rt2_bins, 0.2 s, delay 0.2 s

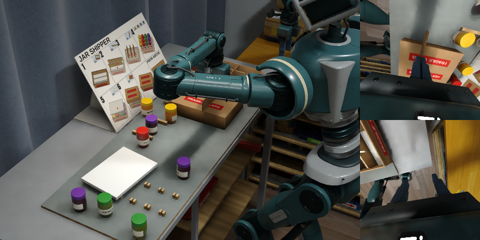R 383 -290 125, 0 0 -100, 26 -96 0, 60. L 366 155 129, 0 0 -100, 96 28 0, 2. Base. Camera -685 1323 1120, 59 -57 -58, -70 -72 0

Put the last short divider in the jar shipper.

0 128 128 128 128 128 128 116 137 91 128 128 128 128 255 128 128 128
